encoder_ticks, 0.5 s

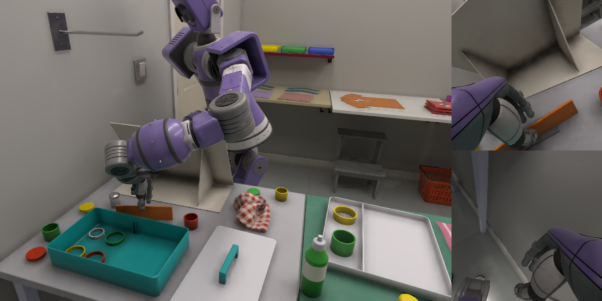R joints -24 13 -10 119 -7 -64 41, 141 -178 684, -37 15 -91, 84 -36 -40, 30, tips 15 24 124, 21 69 126, 4 69 125, -12 70 122. L joints 84 63 -86 88 117 -76 -103, 390 276 886, 0 0 -100, 48 88 0, 18, tips 15 -30 124, 24 -64 125, 6 -63 125, -10 -40 67. Torso joints 483. Base. Camera 536 1051 1388, -44 -81 -40, -88 47 2
1780,2191,1933,3399,1969,1314,2519,30,15,24,124,21,69,126,4,69,125,-12,70,122,3000,2760,1067,3046,3382,1186,871,18,15,-30,124,24,-64,125,6,-63,125,-10,-40,67,483,0,0,2048

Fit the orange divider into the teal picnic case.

1780,2191,1933,3399,1970,1315,2519,30,15,24,125,21,69,126,4,69,125,-12,71,122,2974,2744,1065,3020,3375,1204,850,12,15,-33,124,23,-62,125,6,-62,125,-10,-40,66,483,0,0,2048
